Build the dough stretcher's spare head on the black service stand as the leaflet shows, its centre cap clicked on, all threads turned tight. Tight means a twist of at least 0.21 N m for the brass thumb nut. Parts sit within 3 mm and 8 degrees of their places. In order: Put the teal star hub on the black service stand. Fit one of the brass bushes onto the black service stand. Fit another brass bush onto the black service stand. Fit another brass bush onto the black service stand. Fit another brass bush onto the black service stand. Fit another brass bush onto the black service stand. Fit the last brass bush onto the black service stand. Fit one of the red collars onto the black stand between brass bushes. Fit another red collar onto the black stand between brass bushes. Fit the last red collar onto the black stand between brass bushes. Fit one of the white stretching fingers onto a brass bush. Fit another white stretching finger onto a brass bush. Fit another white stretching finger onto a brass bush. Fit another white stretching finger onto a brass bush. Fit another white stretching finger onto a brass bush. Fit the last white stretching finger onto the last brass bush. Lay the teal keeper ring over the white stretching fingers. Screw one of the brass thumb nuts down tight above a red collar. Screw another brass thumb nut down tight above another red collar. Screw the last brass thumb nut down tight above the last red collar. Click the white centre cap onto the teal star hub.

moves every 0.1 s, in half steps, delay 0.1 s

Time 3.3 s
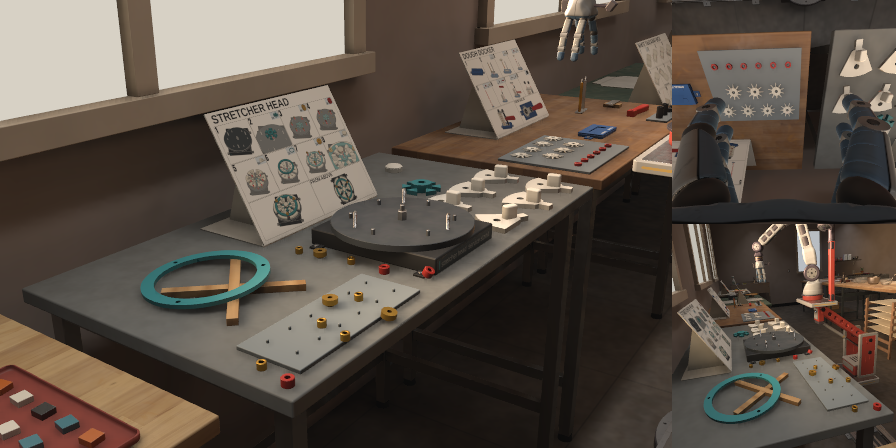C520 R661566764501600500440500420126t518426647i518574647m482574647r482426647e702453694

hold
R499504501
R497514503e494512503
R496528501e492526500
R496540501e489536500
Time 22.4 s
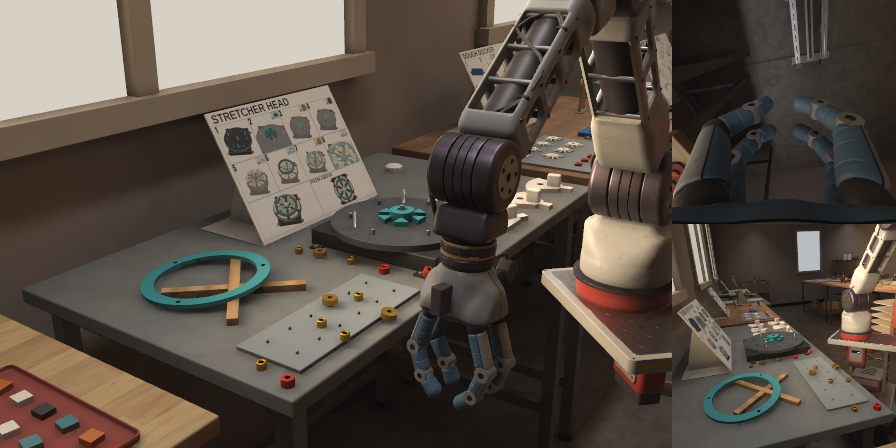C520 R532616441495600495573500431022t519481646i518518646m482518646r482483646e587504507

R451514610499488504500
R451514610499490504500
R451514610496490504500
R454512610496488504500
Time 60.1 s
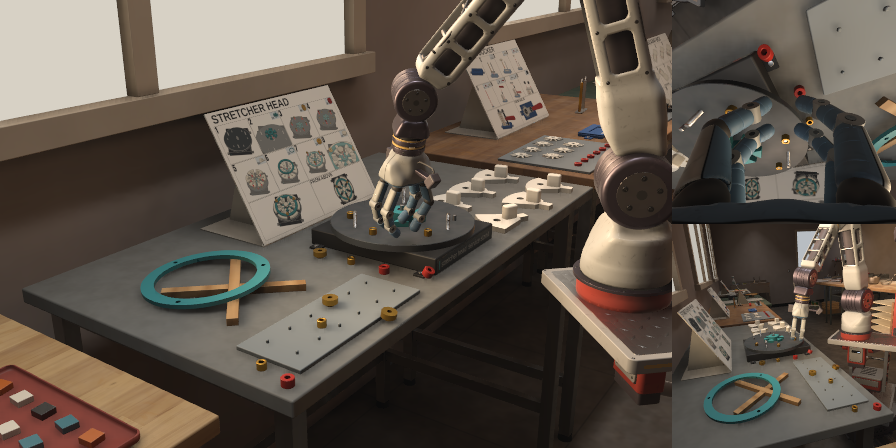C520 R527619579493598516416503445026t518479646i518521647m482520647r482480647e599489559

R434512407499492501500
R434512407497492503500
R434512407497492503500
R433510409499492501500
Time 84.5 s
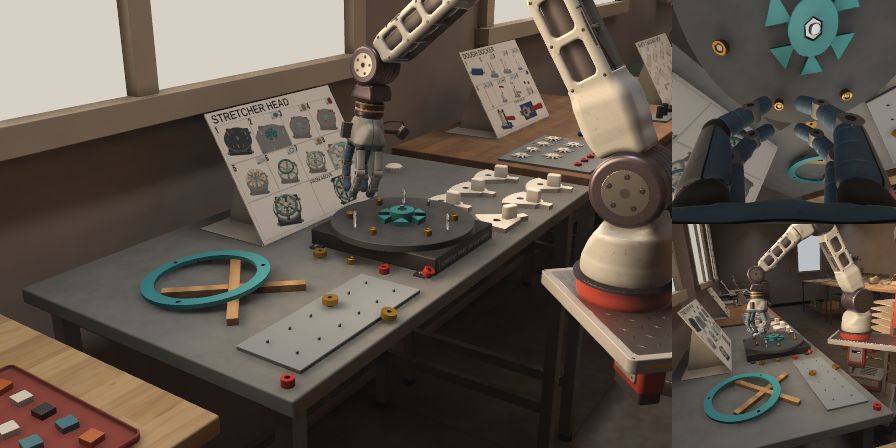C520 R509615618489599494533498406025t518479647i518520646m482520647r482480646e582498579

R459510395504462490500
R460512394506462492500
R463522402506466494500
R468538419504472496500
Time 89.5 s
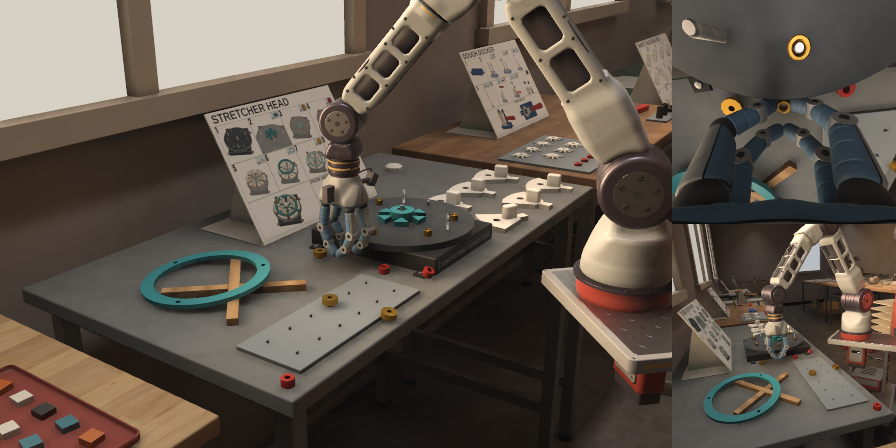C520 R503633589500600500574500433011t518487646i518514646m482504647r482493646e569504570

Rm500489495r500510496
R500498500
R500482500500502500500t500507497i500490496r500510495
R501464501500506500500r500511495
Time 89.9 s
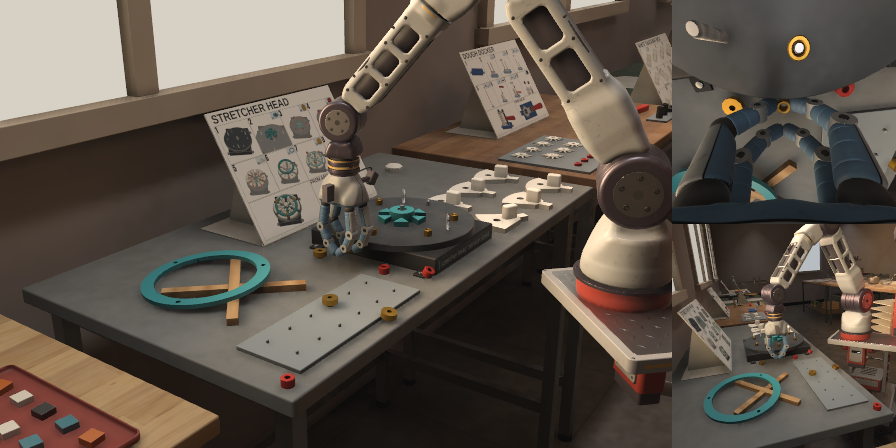C520 R503632589500600500573500432011t518487646i518514646m482504647r482493646e570503570

R510442513500514500500m500488494
R522430528499520501500i500489496
R542438551499528501500t500507497r500512495
R559460571500534500500m500487494
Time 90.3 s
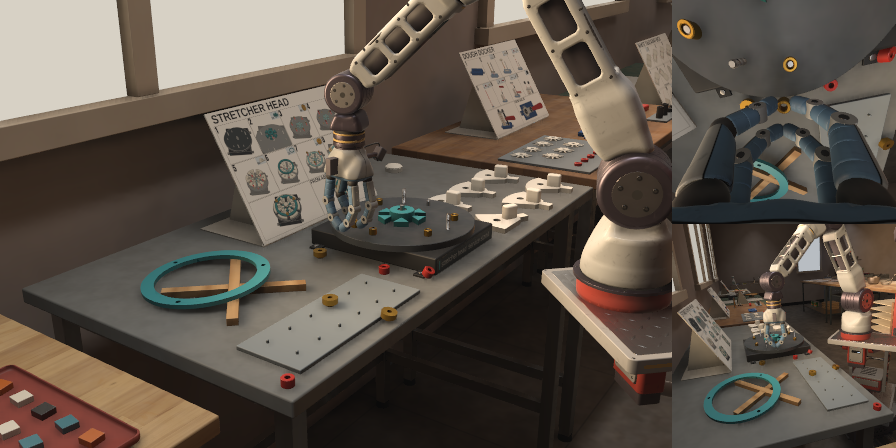C520 R508618596499600500562501422011t518487646i518513646m482504647r482493646e580497570

R569480584500538500500t500508497
R571494587499540499500i500488495m500486493r500513494
R570500588499542499500t500509497i500487495m500485493r500514494
R570500588500542500500t500509496i500486494m500484492r500515493
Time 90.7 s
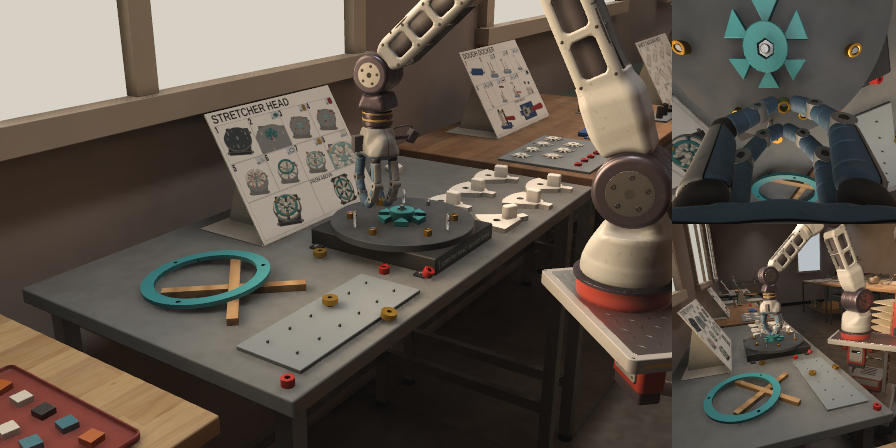C520 R523616615499600499536500407010t518487646i518513646m482504646r482493646e589495576

R570500588501540501500
R570500586500538500500
R566504581500532500500
R557510573501526499500
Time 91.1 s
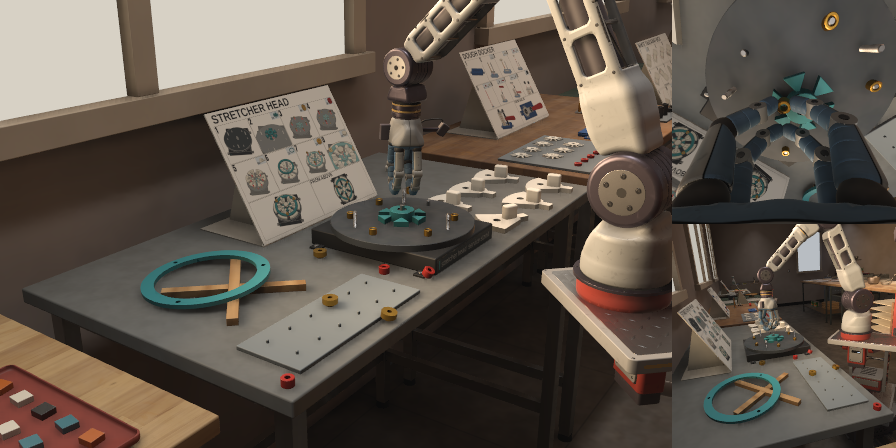C520 R538616634498600499509499400010t518487646i518513646m482504647r482493646e594495583

R548516557501520499500
R535522541501516499500
R518526524501510499500
R507524510
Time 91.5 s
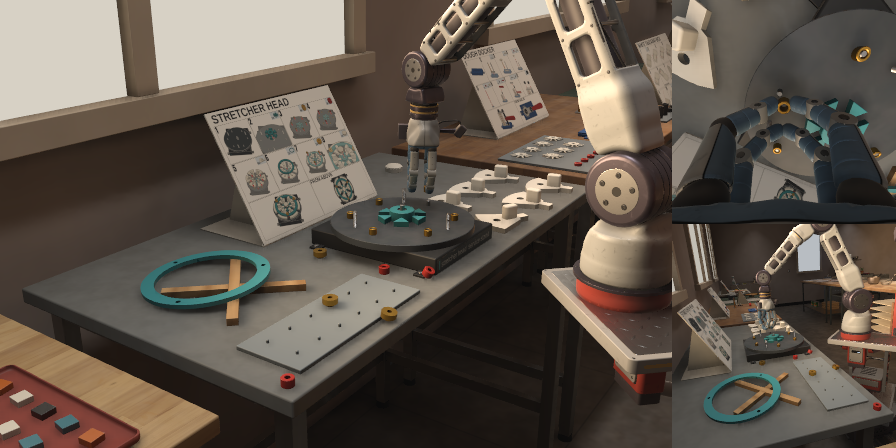C520 R545620643498600500497500400010t518487646i518513646m482504647r482493646e595496588

R501514501500502500500
R500504500
hold
hold
R500502500
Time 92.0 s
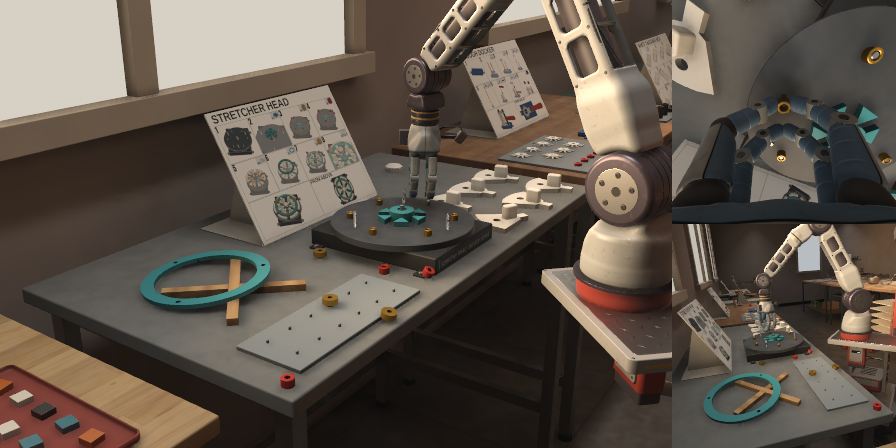C520 R546623644498600500495500400010t518487646i518513646m482504647r482493646e594497590

R500506500501500499500
R500510500
R500510500
R501510501
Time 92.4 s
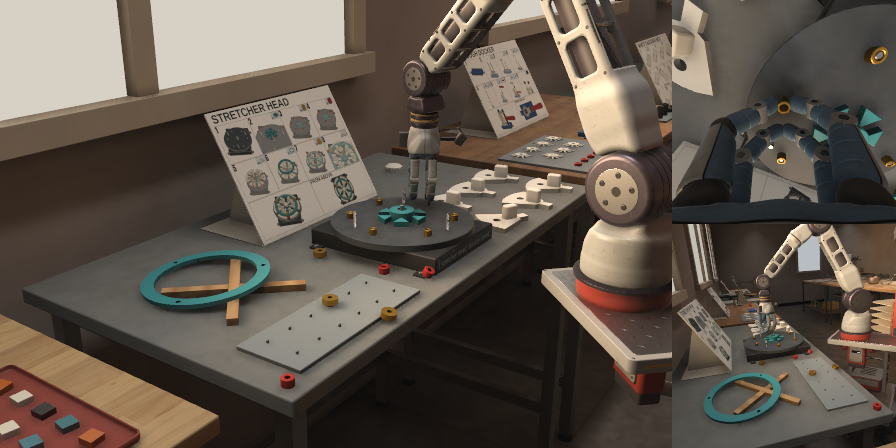C520 R546624644499600500495500400010t518487646i518513646m482504647r482493646e594498591

R500510500
R500510500
R500508500
R500508500
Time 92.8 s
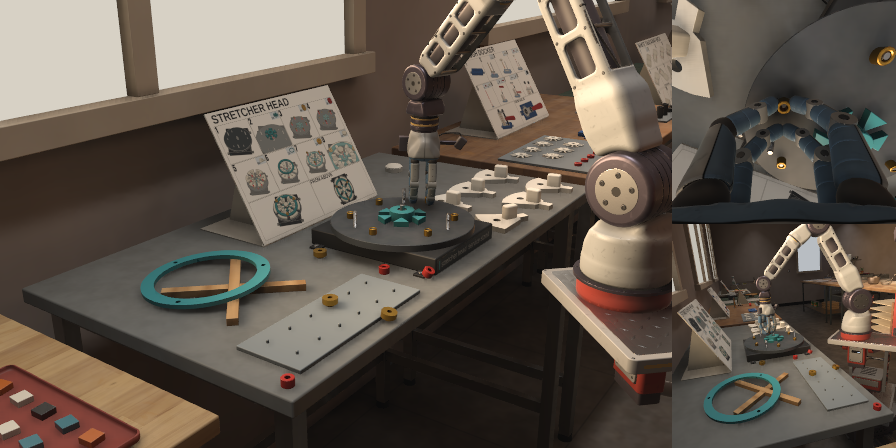C520 R546626644499600500495500400010t518487646i518513646m482504647r482493646e593498592

R500510500
R500508500
hold
R500500500
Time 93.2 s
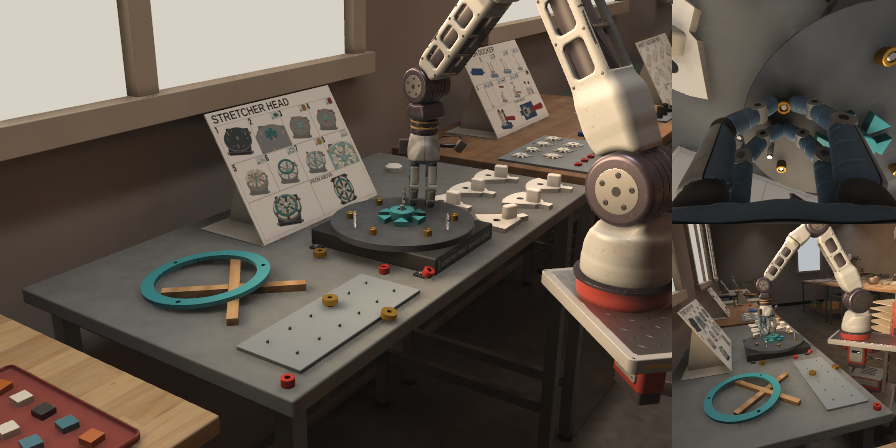C520 R546628644499600500495500400010t518487646i518513646m482504647r482493646e592499592

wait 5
Rt500505498i500492497m500491496r500508496
Rt500501500i500499500m500499500r500501500
Rt500499500i500501500m500501500r500499500
hold
Rt500499500i500501500m500501500
Rm500501500r500499500
Rt500496500i500505500m500504500r500496500
Rt500492500i500508500m500511500r500491500
Rt500491500i500508500m500513500r500491500
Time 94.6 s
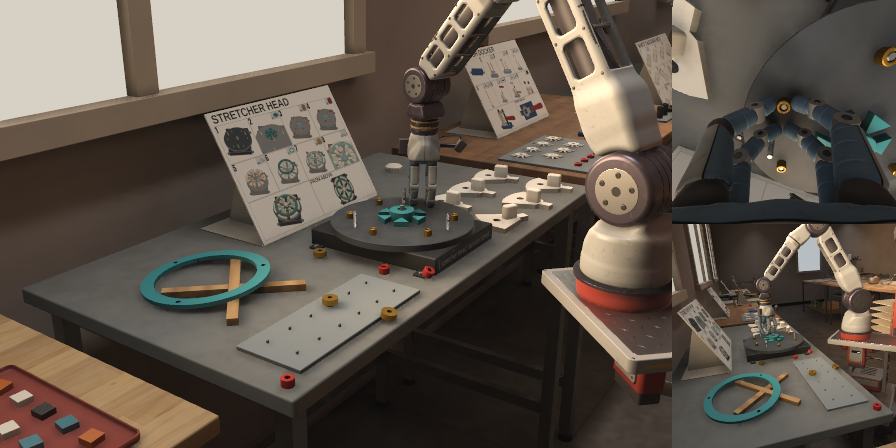C520 R546627644499600500495500400021t518482646i518518646m482509647r482487647e592499592

Rt500493500i500507501
R500492500t500498500i500505501
R500474500t500503501i500499501
R497458491500510500500t500504500i500496500
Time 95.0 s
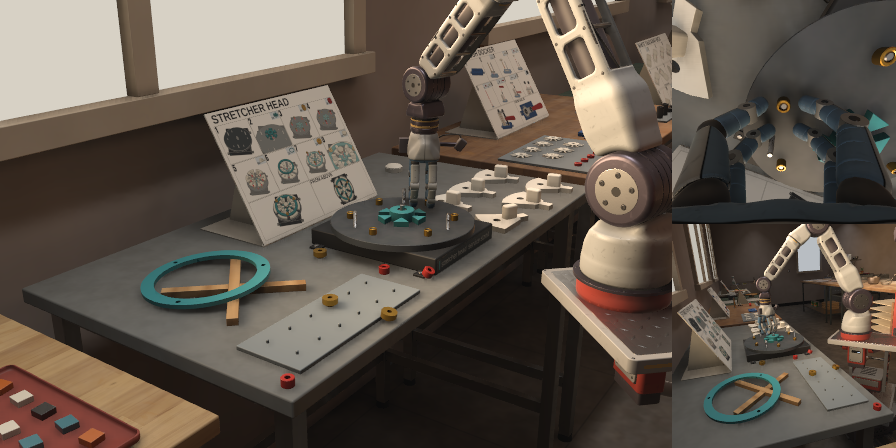C520 R546625644499600500495500400032t518477646i518524647m482519647r482481647e593498591

R492454477500528500500t500502500i500498500r500501500
R488458465500546503500t500499500m500499500
R485472456500560503500m500501500r500499500
R483486455501566504500i500501500m500503500r500497500
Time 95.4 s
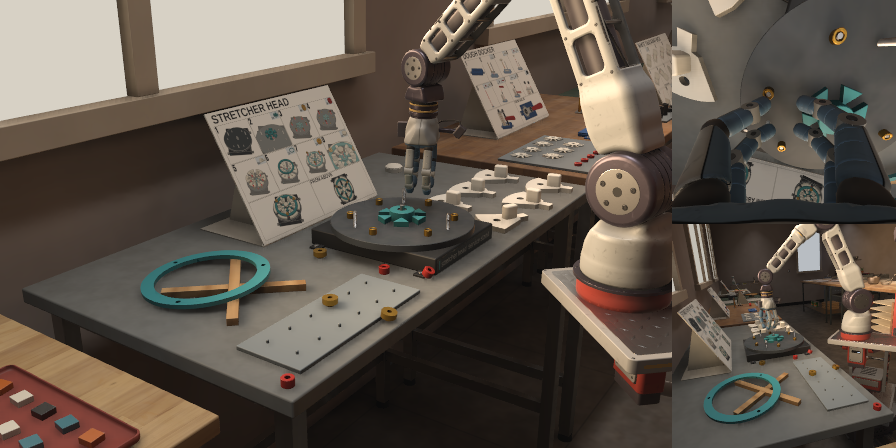C520 R543616637498600502464501407029t518478647i518522647m482519647r482481647e597494583

R483496457501568504500m500504500r500496500
R485498459500568503500
R485502462500568503500
R485504462503568503500
